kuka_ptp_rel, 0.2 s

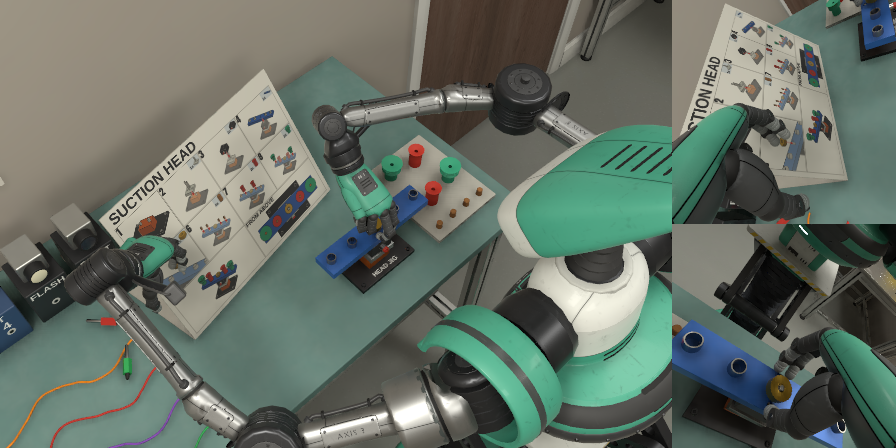R joints 100 5 -91 66 127 -106 -112, 418 47 969, -1 0 -100, -100 3 1, 38, tips 15 20 124, 24 73 126, 6 73 126, -10 40 66, -22 39 60. L joints 65 61 -23 75 95 -99 -52, 521 418 1051, 1 0 -100, -51 86 0, 65, tips 15 -7 125, 24 -87 126, 7 -87 125, -10 -41 66, -21 -39 59. Torso joints 236. Base. Camera -102 610 2099, 41 -37 -83, -68 -74 -1

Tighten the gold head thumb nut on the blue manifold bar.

R: PTP_REL {A1 0.06, A2 0.32, A3 0.03, A4 0.32, A5 -0.06, A6 0.20, A7 0.48}
R: GRIP(26.9)
R: SET_thumb({thumb_x -0.1, thumb_y 4.9, thumb_z 0.0})
R: SET_index({index_x 0.0, index_y -7.1, index_z -1.0})
R: SET_middle({middle_x 0.0, middle_y -5.5, middle_z 0.0})
L: PTP_REL {A1 0.02, A2 -0.02, A3 -0.02, A4 0.15, A5 -0.03, A6 0.01, A7 0.15}
L: GRIP(65.2)
